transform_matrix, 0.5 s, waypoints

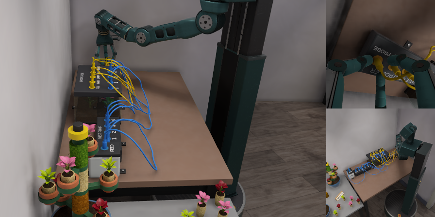R 364 -490 861, -1 27 -96, 33 91 25, 32, tips 0 -25 152, 20 11 151, -21 12 152. Base. Camera 1002 1231 1529, -45 -77 -45, -88 47 8
matrix: -0.944 0.329 -0.007 0.364 0.315 0.910 0.269 -0.490 0.095 0.252 -0.963 0.861; gripper: 0.032; thumb: 0.000 -0.025 0.152; index: 0.020 0.011 0.151; middle: -0.021 0.012 0.152
base: 0.000 0.000 0.000

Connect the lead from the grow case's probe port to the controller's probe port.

matrix: -0.946 0.324 -0.020 0.361 0.309 0.917 0.254 -0.487 0.101 0.234 -0.967 0.936; gripper: 0.061; thumb: 0.000 -0.039 0.153; index: 0.033 0.019 0.152; middle: -0.034 0.019 0.152
